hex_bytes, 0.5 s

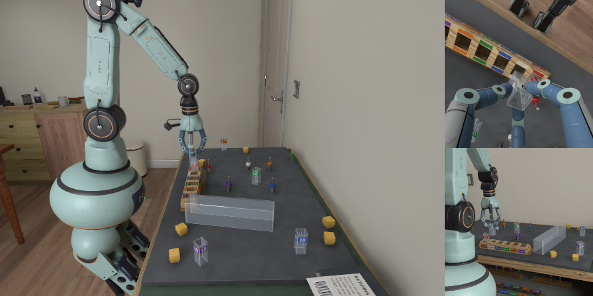R -119 389 985, 1 100 0, 0 0 100, 24, tips 0 -18 145, 18 9 146, -19 9 146. Base. Camera 529, -1 36 93, 100 2 0

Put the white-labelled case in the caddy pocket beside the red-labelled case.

8077FE8F07E57F8800F05800800800800800800800800800800800800
